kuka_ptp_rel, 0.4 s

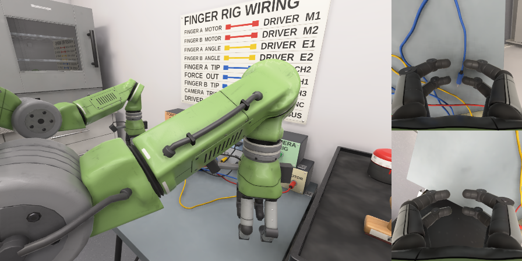R joints 18 -40 74 77 123 145 72, 382 -294 80, 0 0 -100, 85 53 0, 20, tips 18 -18 130, 18 18 131, -18 18 131, -18 -18 131. L joints 6 -13 55 61 131 131 17, 484 244 21, -2 1 -100, 32 95 0, 21, tips 18 18 131, 18 -18 130, -18 -18 130, -18 18 131. Torso joints 736. Base. Camera 86 -402 370, 73 61 -32, 65 -76 1

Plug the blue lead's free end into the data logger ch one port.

R: PTP_REL {A1 -0.01, A2 0.07, A3 -0.02, A4 -0.07, A5 0.00, A6 0.00, A7 0.00}
R: GRIP(20.2)
L: PTP_REL {A1 -0.15, A2 0.94, A3 -0.68, A4 -0.44, A5 0.53, A6 -0.70, A7 0.79}
